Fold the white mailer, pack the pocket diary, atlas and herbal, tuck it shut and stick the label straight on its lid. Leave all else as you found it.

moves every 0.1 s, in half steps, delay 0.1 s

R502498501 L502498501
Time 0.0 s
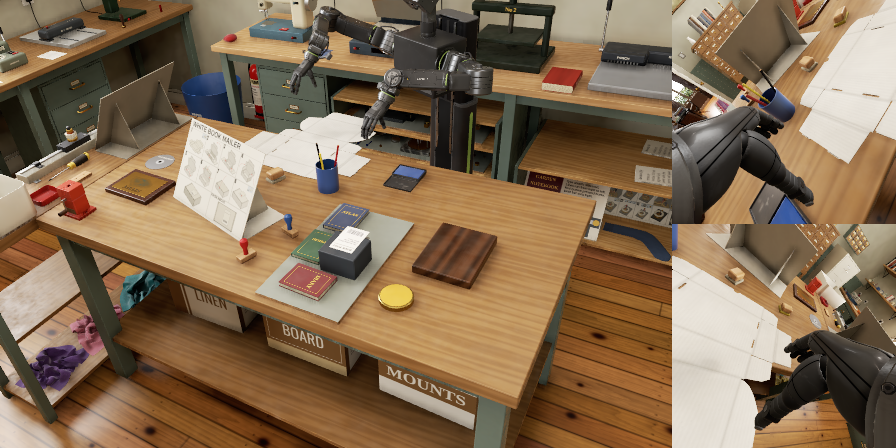C535 R450740835500600500418500443080t513490603i518589604m503590605r489590602l476588586e478698924 L515749744500600500582500557081t513510603i518411604m503410605r489410602l476412586e607704736

R502496501 L502496501
R502488501e499490498 L502488501e498490501
R502478501e499478498 L501478502e498478501
R502464501e499466498 L501464502e498464499
R502452501e499454498 L502452501e498454499
R501442502e499446498 L502440501e498446501
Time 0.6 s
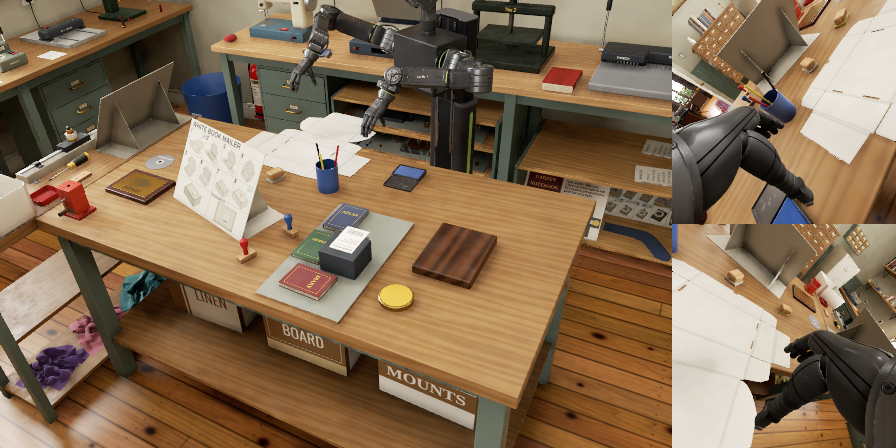C535 R450737835500600500418500443080t513490603i518589604m503590605r489590602l476588586e478693924 L514745745500600500582500557081t513510603i518411604m503410605r489410602l476412586e607699736

R501434502e499442498 L502434501e498444501
R502436501e499442498 L502436501e498442501
R502436501e499442496 L502436501e498442501
R502442501e499444496 L502442501e498444501
R502442501e499444496 L502442499e498446501
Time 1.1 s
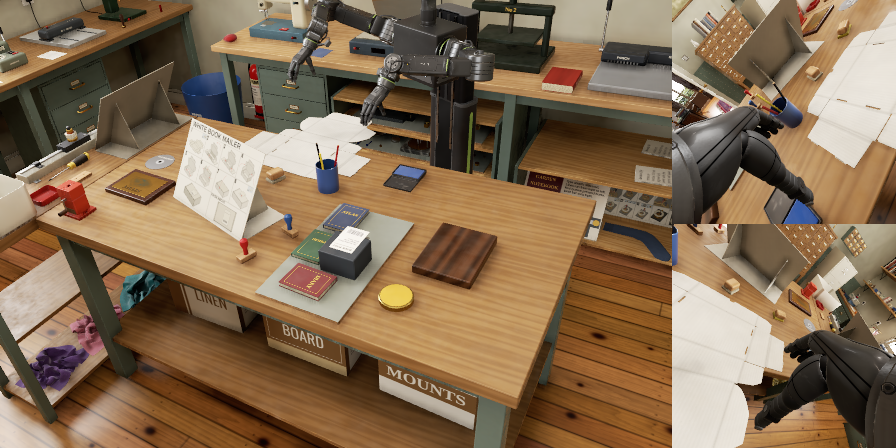C535 R450725835500600500418500443080t513490603i518589604m503590605r489590602l476588586e479682924 L515733745500600500582500557081t513510603i518411604m503410605r489410602l476412586e607688736

R502444501e499446498 L501446502e498446499
R502442501e499444496 L501444502e496444499
R501444502e499444496 L501444502e498444499
R501442502e499444496 L502442501e498444501
R501444502e499446496 L502444501e498446501
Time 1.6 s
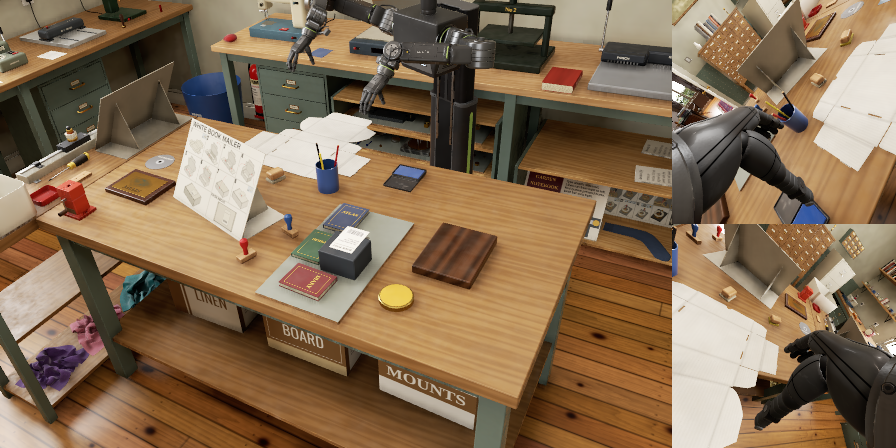C535 R450714835500600500418500443080t513490603i518589604m503590605r489590602l476588586e479671924 L514722745500600500582500557081t513510603i518411604m503410605r489410602l476412586e607677736

R502444501e499448496 L502444501e498446501
R502446501e499448496 L502446501e498448501
R502448501e499450496 L502448501e498450499
R502450501e497448497 L502450501e498450499
R502446501e497444497 L502444501e498446499
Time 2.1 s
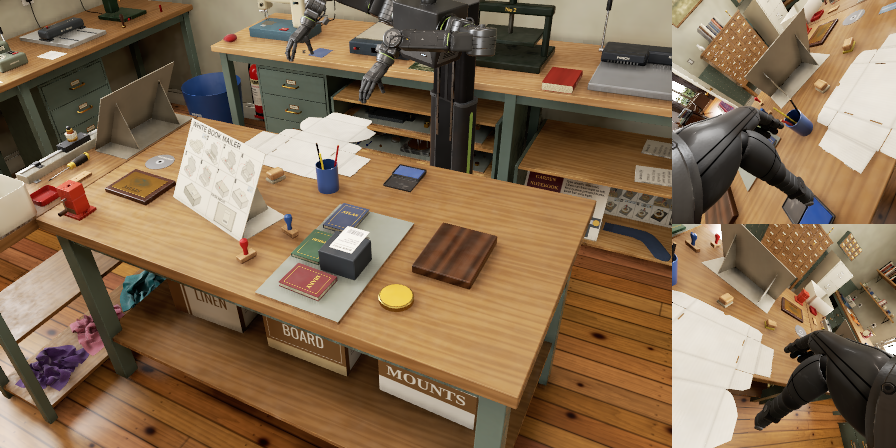C535 R450703835500600500418500443080t513490603i518589604m503590605r489590602l476588586e479661924 L514712745500600500582500557081t513510603i518411604m503410605r489410602l476412586e607667736

R502442501e499440496 L502442501e498440501
R502442501e499442496 L502442501e498442501
R502442501e499444496 L502444501e498444501
R502444501e499446496 L502444501e496446499
R502444501e499446496 L501444502e496444499
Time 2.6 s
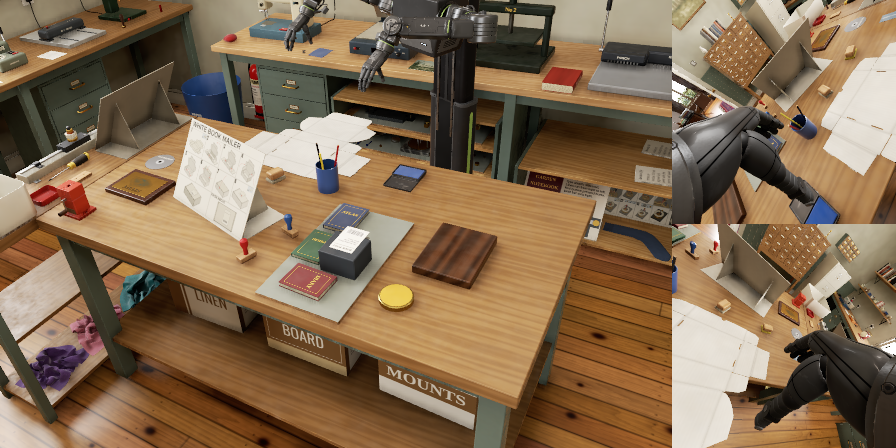C535 R450692835500600500418500443080t513490603i518589604m503590605r489590602l476588586e479649924 L515701745500600500582500557081t513510603i518411604m503410605r489410602l476412586e607656736

R502446501e499446496 L501446502e496446499
R502452501e498448499 L502452501e498448499
R502462501e497454497 L502462501e498456499
R502476501 L502474501e498470499
Le498486499
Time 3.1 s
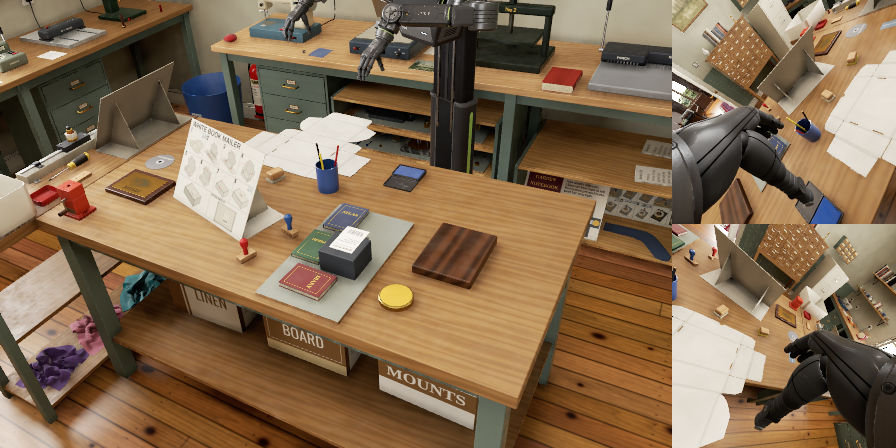C535 R450683835500600500418500443080t513490603i518589604m503590605r489590602l476588586e478640924 L515692745500600500582500557081t513510603i518411604m503410605r489410602l476412586e607646736

hold
hold
L502498501
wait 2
B502498501
B508492505
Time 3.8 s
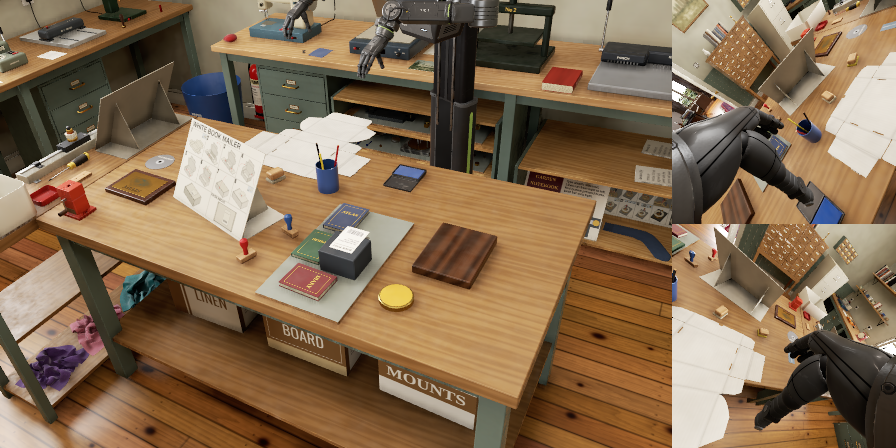C535 R450682835500600500418500443080t513490603i518589604m503590605r489590602l476588586e478639924 L514691745500600500582500557081t513510603i518411604m503410605r489410602l476412586e607646736

B517483511
B527474517
B535466522
B541460525
B545456527
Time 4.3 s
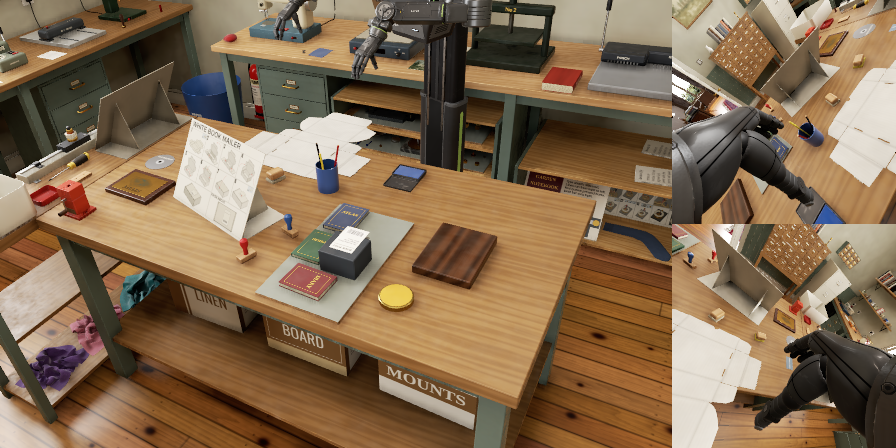C535 R435682830500600500421500439080t513490603i518589604m503590605r489590602l476588586e454639920 L505691743500600500579500561081t513510603i518411604m503410605r489410602l476412586e594646740

B548455529
B548455530
B546457529
B541460526
B535466522
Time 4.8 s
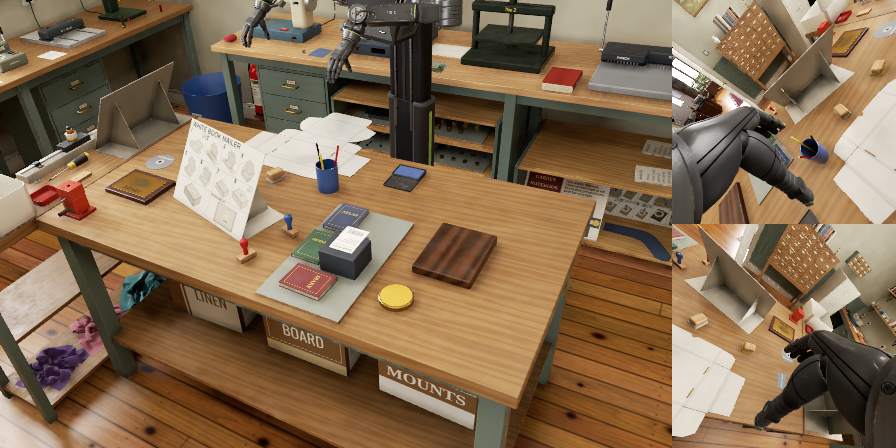C535 R405683818500600500428500431080t513490603i518589604m503590605r489590602l476588586e416639910 L483691739500600500572500569081t513510603i518411604m503410605r489410602l476412586e575646746

B528473517
B520481512
B510490506
R510494499
hold
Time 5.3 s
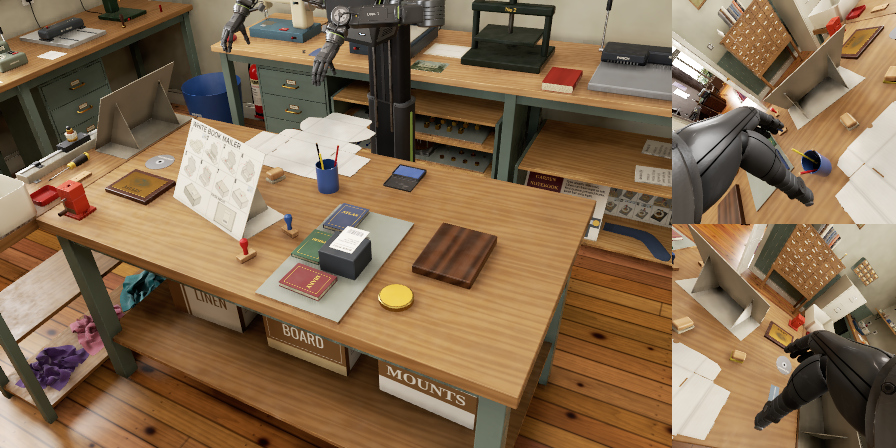C535 R392683812500600500431500427080t513490603i518589604m503590605r489590602l476588586e402639905 L474691737500600500569500573081t513510603i518411604m503410605r489410602l476412586e568646747

hold
hold
hold
hold
hold
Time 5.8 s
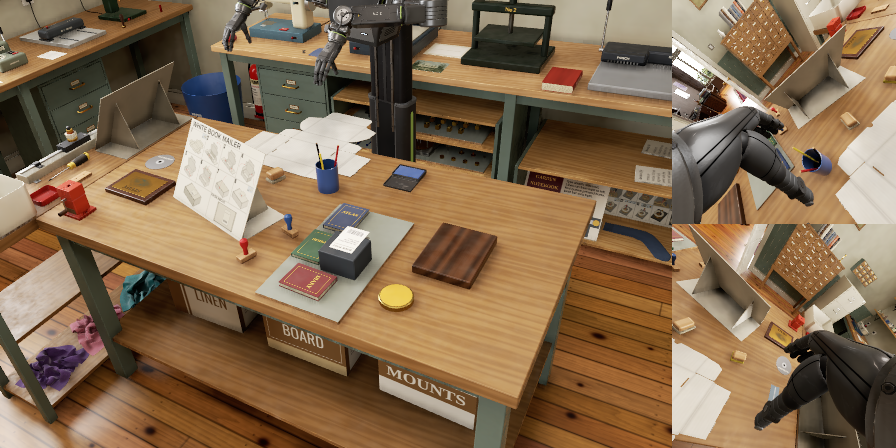C535 R393682812500600500431500428080t513490603i518589604m503590605r489590602l476588586e403639905 L475691737500600500569500573081t513510603i518411604m503410605r489410602l476412586e567646747

hold
hold
hold
hold
hold
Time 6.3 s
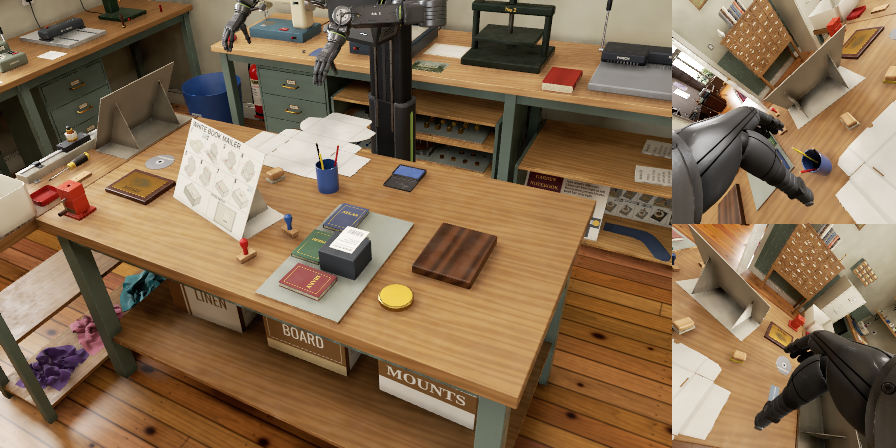C535 R393682812500600500431500428080t513490603i518589604m503590605r489590602l476588586e403639905 L475690737500600500569500573081t513510603i518411604m503410605r489410602l476412586e567646747

hold
Li499500500m500507500r500502500
Li497500500m500525495r500521501l501508504
Li496500500m501545478r501546487l503534504
Li496500500m502544461r502551465l506553486
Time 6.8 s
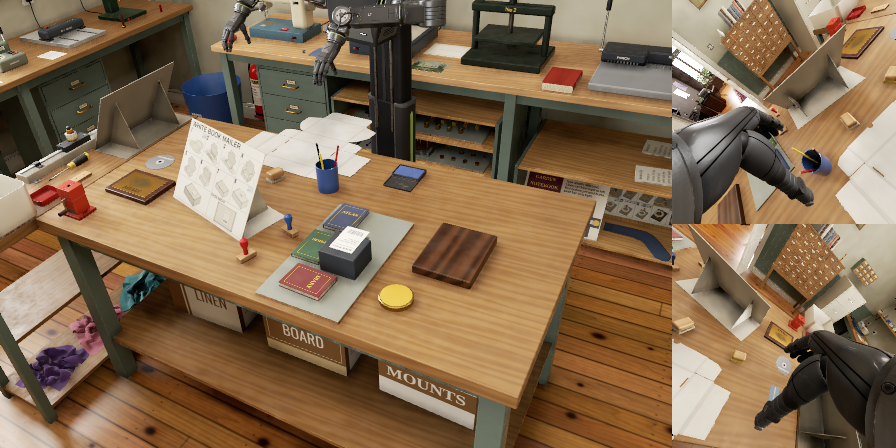C535 R393682812500600500431500427080t513490603i518589604m503590605r489590602l476588586e403639905 L475691737500600500569500573079t513510603i516411604m503427603r489422603l477417588e567646747

Lm501527463r502534454l505544465
Lm500509479r501512467l502522463
Lm501501493r501502488l500504477
Lm500500498r500500498l500500493
Lr500499498l501499496
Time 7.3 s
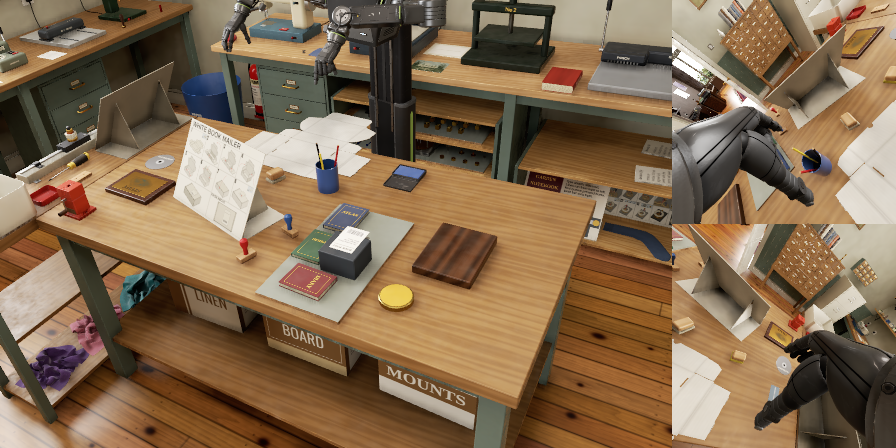C535 R393682812500600500431500427080t513490603i518589604m503590605r489590602l476588586e403639905 L475691737500600500569500573060t513511603i513412604m505463564r492467558l482468553e567646747

Ri499500500m500493500r500498500 Lr500499497
Ri497500500m500474495r500479500l501492504 Lr500500498
Ri496500500m501455478r501454487l503466504
Ri496500500m502456461r502450465l506447486
Rm501474463r502467454l505456465
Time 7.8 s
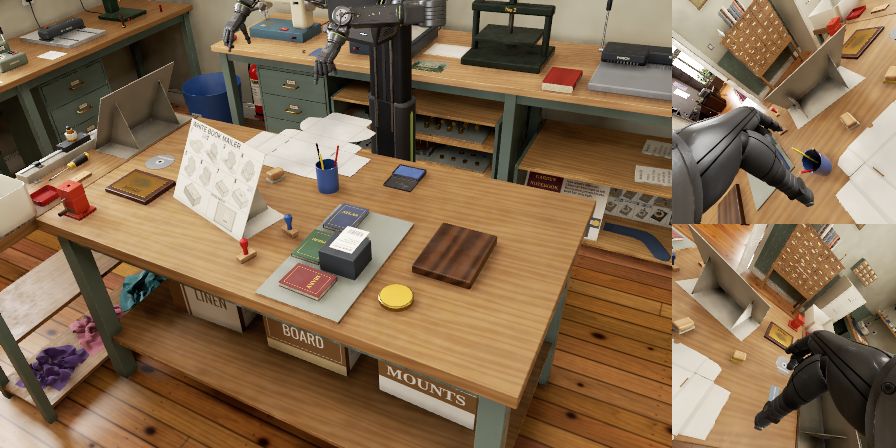C535 R393682812500600500431500428065t513490603i514589604m504545585r490545589l480554590e403639905 L475691737500600500569500573060t513511603i513412604m505463563r492466556l482467550e567646747

Rm501491479r501489469l502478463
Rm501499493r501498486l500498478
Rm500500498r500500496l500500493
R502502501499500498500t500503501i500497501l501500496 Lt500497501i500503501
R503510503497502488500t500508501i500492499 L503504505500502500500t500492501i500508498
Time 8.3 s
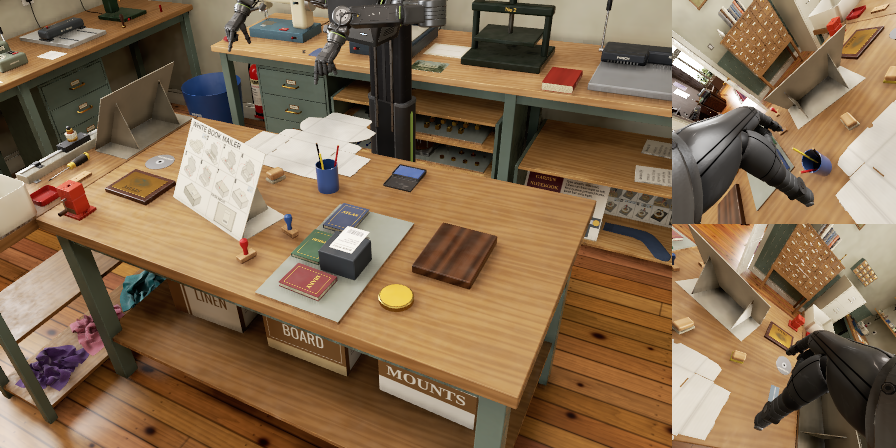C535 R393682812500600500431500427059t513490603i513587605m505537563r492534556l482532552e403639905 L475691737500600500569500573060t513510603i513413605m505463563r492466556l482467550e567646747

R503524505495502474500t500511497i500488493 L504512507500504500500t500489497i500512493
R504544507493504458500t500512493i500488489 L507520511501506502500t500489493i500512489
R503558510491504442500t500511487i500490487 L507524513499508502500t500489487i500510488
R503570512489508433500t500510489i500497494 L508528514499510502500t500490489i500503494
R505574511487510427500t499504493i500497496 L510532516499512502500t499495493i500503496
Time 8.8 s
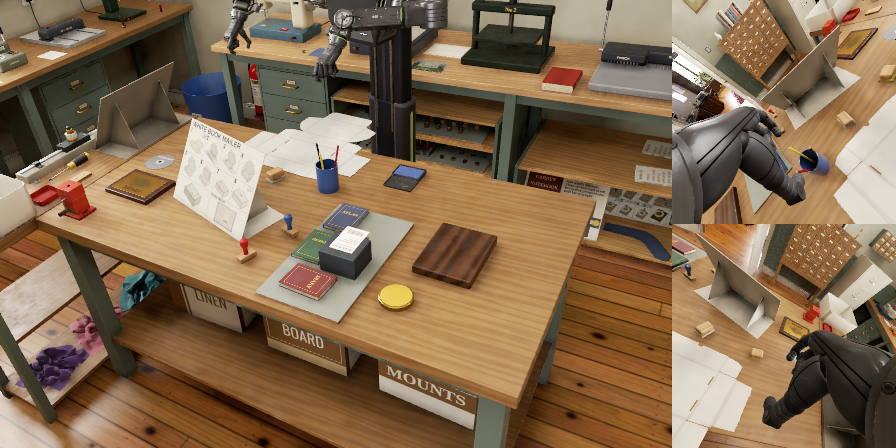C535 R394691813528596496432516429032t513508594i513569592m505537563r492534556l482532550e401645908 L476694738499600500572501570033t513492594i513431593m505463563r492466556l482467550e569648747

R505578511487514425500t500503497 L511538518501512502500t500497497
R507578511488516424500t500503501i501495498m500500499r500500499l500501499 L511540520501512502500t500498501i501505499m500500499r500500499
R507576511490518424500t500501499i500499500 L513542519501514502500t500499499i500501500r500499500
R507576511491520426500 L513544519499514502500
R509574512491522426500 L513544519499514502500t500500499
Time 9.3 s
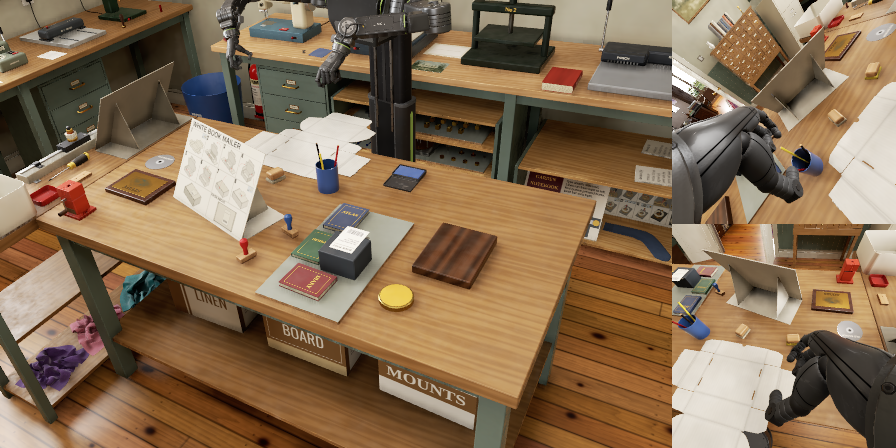C535 R397705814570569484441545433028t513511591i513567591m505537562r492534555l482533549e400657910 L477702742498600500578502563028t513489591i513433591m505463562r492466555l482467550e572652747

R509574512493526425500r500500501l500500501 L513544519499514502500
R511574512495528427500m500500501e498554494 L511542520501514502500
R511572512497530426500 L511544520501514502500m500500501r500501500
R513572511498530428500 L513544519501514502500
R514570513500532428500 L513544519499514502500
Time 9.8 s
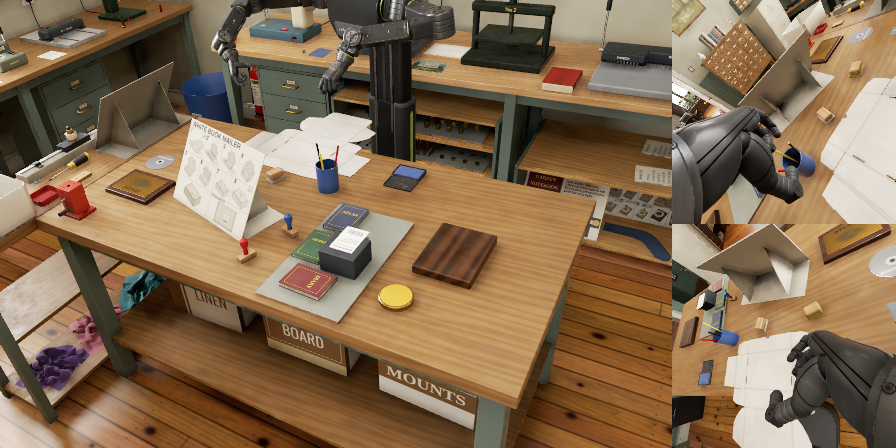C535 R399719815590527467458569441028t513511590i513567591m505537563r492534556l482533550e400668910 L479711745497600500583503555029t513489591i513433591m505463563r492466556l482467550e575656748

R516568512500532430500 L513542519499514502500e507512502
R516566512502534429500 L513544519499514502500
R518564512505534431500 L511542520499514502500
R518562512507536430500 L511544520501514502500
R520560513509538432500 L511544520501514502500
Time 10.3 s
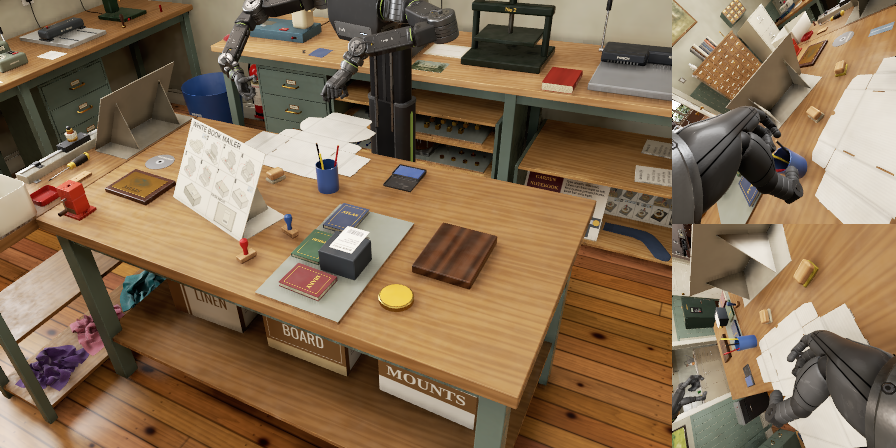C535 R402731817583484447483584448028t513511590i513567591m505537563r492534556l482533550e402680910 L481720749495600499588505547029t513489591i513433591m505463563r492467556l482467550e577659748

R520558513509538432500 L513544519501514502500
R522558513511538431500 L514544521499514502500
R521556511511538433500 L514542521499514502500
R521554511513538432500e517538510 L513544519499514502500
R523550510516538434500 L513544519501514502500
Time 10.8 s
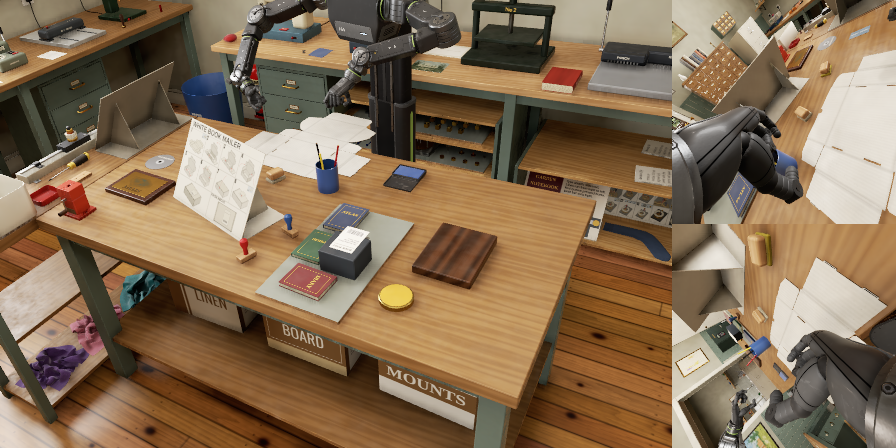C535 R405741818552456427512589455028t513511590i513567591m505537563r492534556l482533550e405690912 L484729752494600499592506538029t513489591i513433591m505463563r492467556l482467550e579663749

R523548510518538433500 L511544518501514502500
R524546512520538433500 L511544520501514502500
R524544512520538435500 L511542520499514502500
R521542511520538435500 L513542519499514502500
R523542510522538434500 L513544519499514502500
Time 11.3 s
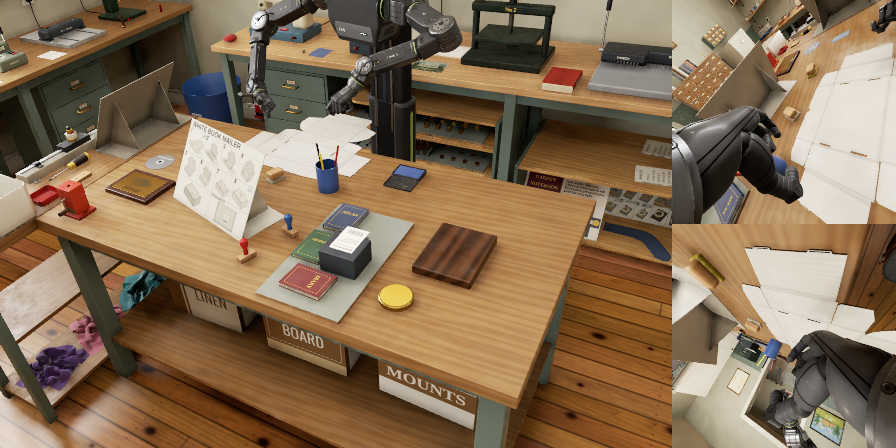C535 R407750819509452413540582459028t513511590i513567591m505537563r492534556l482533550e409695916 L485737756492600500595507529029t513489591i513433591m505463563r492467556l482467550e580666749

R523538508523538436500 L513544519499514502500
R523536508525536436500e513512517 L511544520501514502500
R523534508526536435500e510508516 L511544520501514502500
R523532508526536435500e508504514 L511544520501514502500
R523532508528536435500e510506516 L511542520499514502500
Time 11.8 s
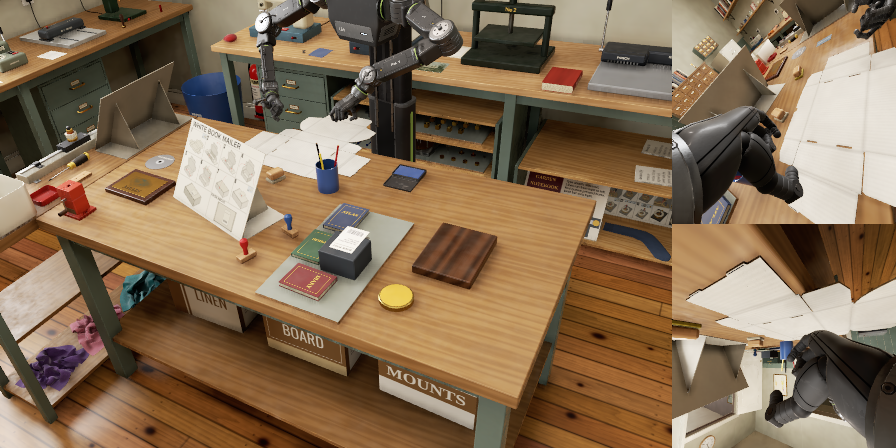C535 R410758821468472409563565458028t513511590i513567591m505537563r492534556l482533550e412698920 L488746759491600500598509520029t513489591i513433591m505463563r492467556l482467550e580670750

R520528507528536435500 L513542519499516502500
R520528507528534435500 L513542519499514502500
R518526506528534435500 L513544519499514502500
R518524506529532437500 L511544520499514502500
R518522504531532436500e506504507 L511544520501514502500
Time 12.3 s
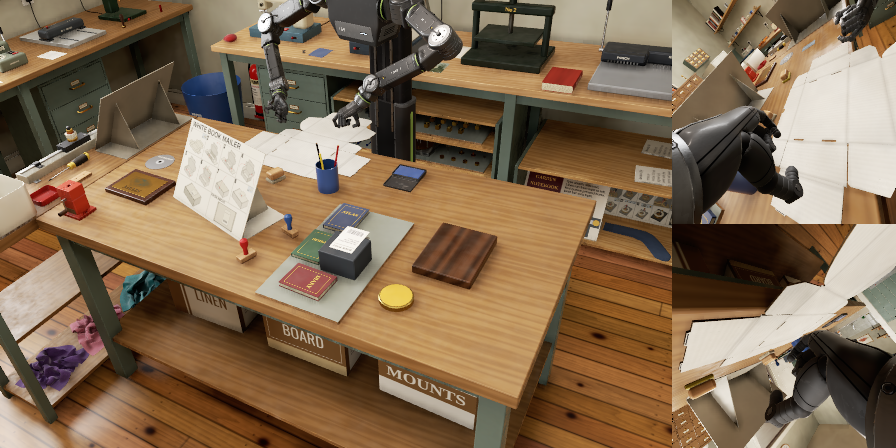C535 R412765822442509419576543451028t513511590i513567591m505537563r492534556l482533550e414699923 L490755763490599500599510510029t513489591i513433591m505463563r492467556l482467550e579674750

R518522504531532436500e495496497 L511544520501514502500
R518520504530532434500 L511544520501514502500
R515520502530530434500 L511544520499514502500
R513518503532530432500e456454450 L511544520499514502500
R513520503532530432500e450444437 L511544520499514502500
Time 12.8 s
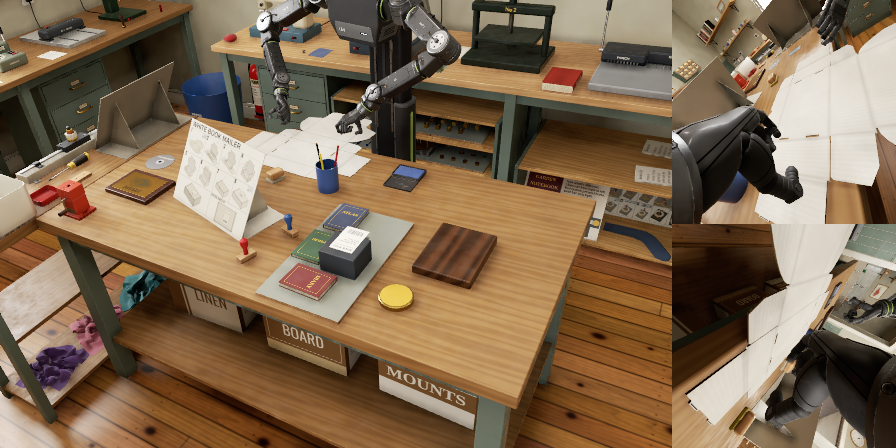C535 R415771823441551437578519441028t513511590i513567591m505537563r492534556l482533550e411696920 L492764766488599501599512501029t513489591i513433591m505463563r492467556l482467550e578679751

R509518504534530433500e450440428 L511542520499514502500
R505518505534530433500e457442429 L513544519500514500500
R505518505534528433500e463444431 L513542519500514500500
R505516505532528434500e472454433 L513540517499514502500
R505516505532526434500 L511538518499512502500
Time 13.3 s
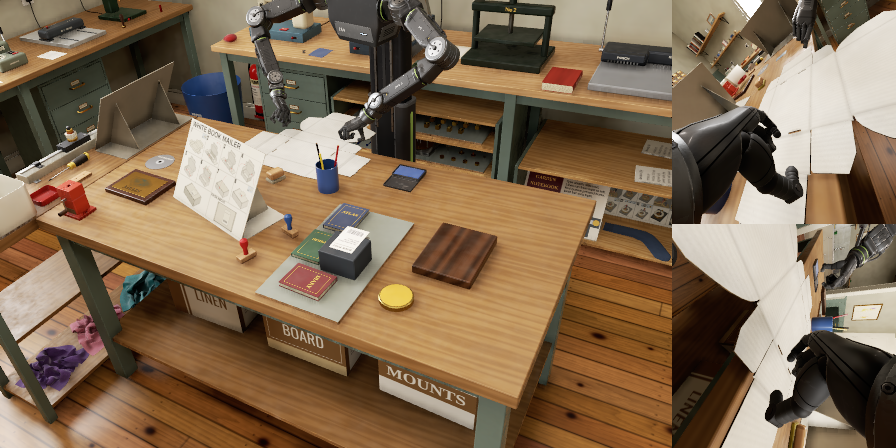C535 R418776824463585462570499428028t513511590i513567591m505537563r492534556l482533550e403686907 L494773770488599502599513491029t513489591i513433591m505463563r492467556l482467550e577684752

R505516505532526434500 L511536518499512502500
R505516503531524436500e495498466 L508530514501510502500
R505514503528522441500 L507526513501508502500
R503512503522518451500 L506520509500506500500
R503510503517514462500e507522494 L504516509498506501500
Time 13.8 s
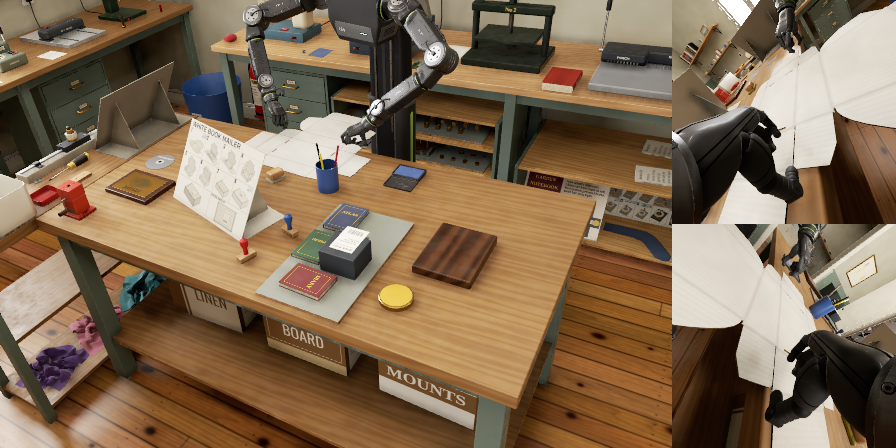C535 R420779825497599484554487417028t513511590i513567591m505537563r492534556l482533550e402685900 L495779772486599503598514485029t513489591i513433591m505463563r492467556l482467550e577688753

Re506518498
R502502501505504488500
L502502501500500500500
L502500501
hold
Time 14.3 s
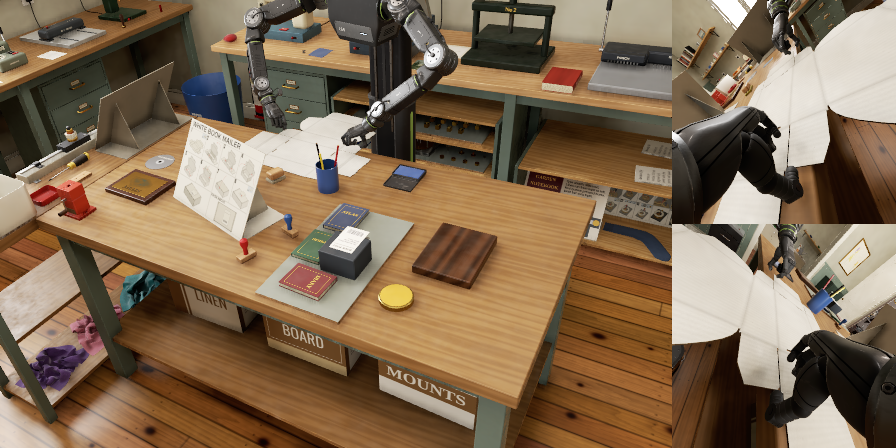C535 R420780825507599488550486414028t513511590i513567591m505537563r492534556l482533550e402687900 L495780773486599502598514483029t513489591i513433591m505463563r492467556l482467550e577689753

R501498502
hold
hold
R501498504
L501498504
hold
hold
L502498501
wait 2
R502500501 L501502502
R504510499 L500514500
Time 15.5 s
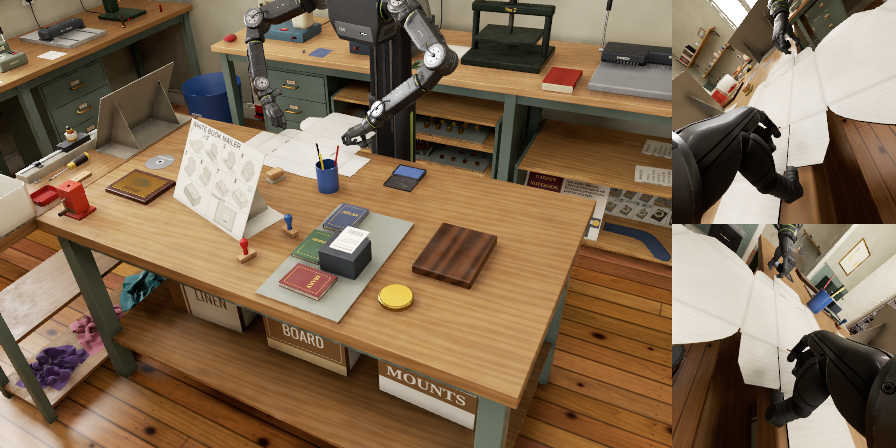C535 R420780825507599488550486414028t513511590i513567591m505537563r492534556l482533550e402687901 L496780773487599502598514483029t513489591i513433591m505463563r492467556l482467550e577689753

R503522497e509528496 L498526501
R505532495e513538495 L498536499
R502534493e515540494 L498536499
R503526495 L498526501
hold
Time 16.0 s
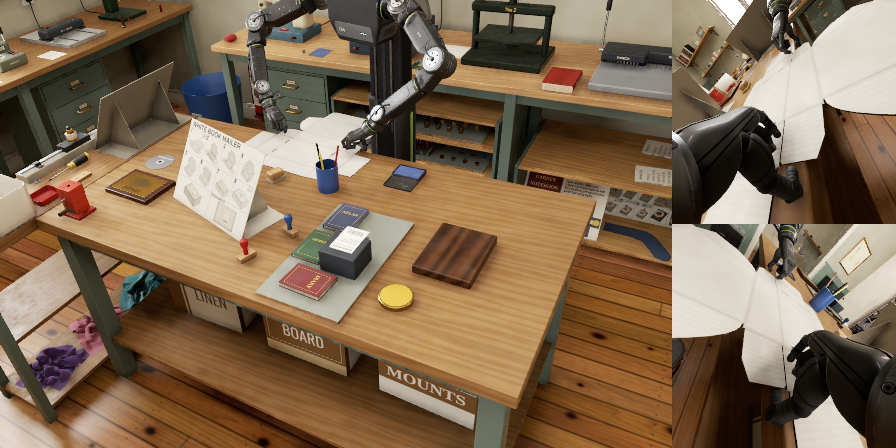C535 R421785824507599488550486414028t513511590i513567591m505537563r492534556l482533550e404692900 L495785773486599503598514483029t513489590i513433591m505463563r492467556l482467550e575693755

L500510500
hold
hold
hold
Ri500501500 Lt501501500
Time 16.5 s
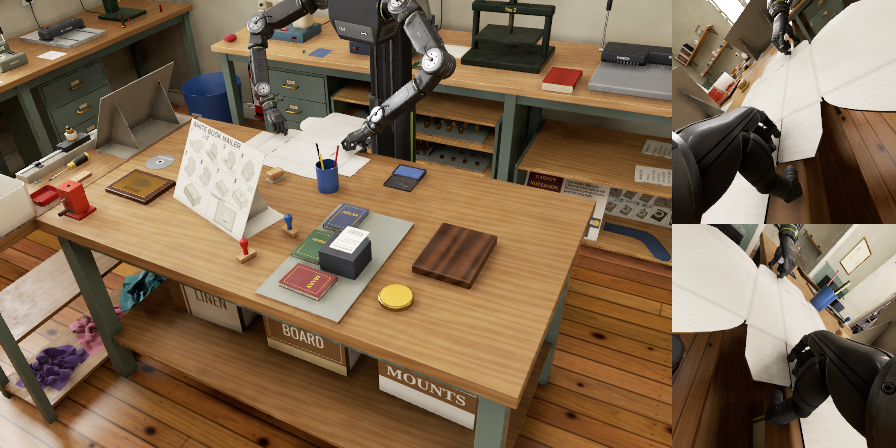C535 R421786824507599488550486414028t513511590i513567591m505537563r492534556l482533550e405693900 L495785773487599502598513483028t512488590i513433591m505463563r492467556l482467550e575693754

R499500498
R499502496 Lt502502501
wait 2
Ri499501501
Lt501502500
hold
Ri499501502
R505500497 L495508503t501503501
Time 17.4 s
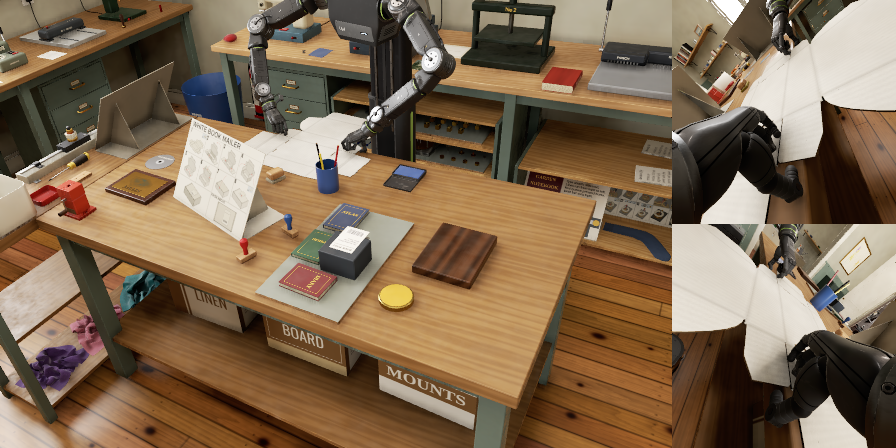C535 R421786824507599488550486414028t513511590i513567591m505537563r492534556l482533550e405694899 L495785773487599502598513483028t513488590i513433591m505463563r492467556l482467550e575693754

R512500491 L488506509
R517496487i499502501 L483500513
R518488489 L483494513
R513478493e494486500 L484484510
R509470496 L490474509t503500500
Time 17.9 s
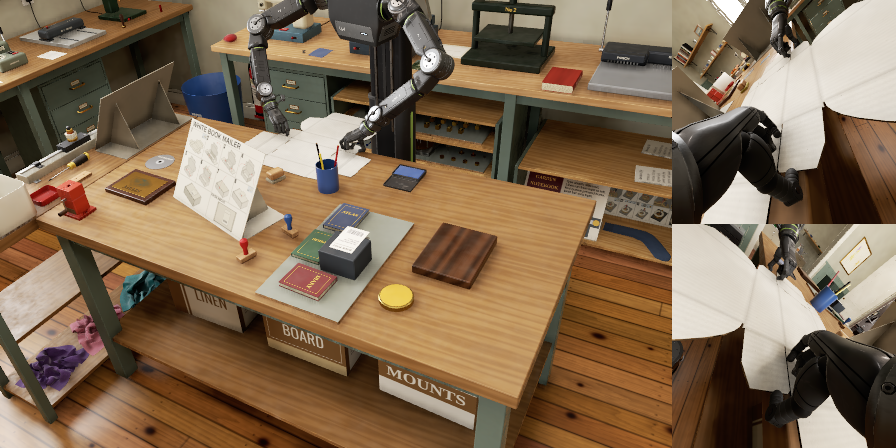C535 R423785822507599488550486414030t512510591i513569592m505537563r492534556l482533550e404692898 L493785774488599502598513483032t512492592i513433591m505463563r492467556l482467550e573693754

R510464497t501501500i500499499 L492466510t502498499
R514462496 L492462510t502496499
R516458492500502500500 L487458514t503495498
R525452485t503503499 L479452516501498502500t503495498
R535450474500508500500t504503499 L465448524501492502500t504494497e482480486
